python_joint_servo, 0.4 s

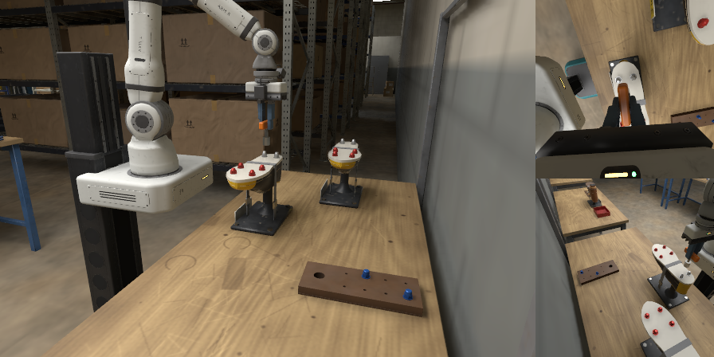R joints -13 -2 128 0 53 111, 398 82 281, 1 1 -100, 99 -14 0, 15. Torso joints 524. Camera 717 -894 442, -29 91 -30, 95 31 0
arm.servo_j([-0.235, -0.027, 2.237, 0.005, 0.925, 1.939])
arm.gripper.move(0.015)
torso.move(0.524)

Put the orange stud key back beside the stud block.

arm.servo_j([0.015, 0.093, 2.101, 0.003, 0.941, 1.666])
arm.gripper.move(0.000)
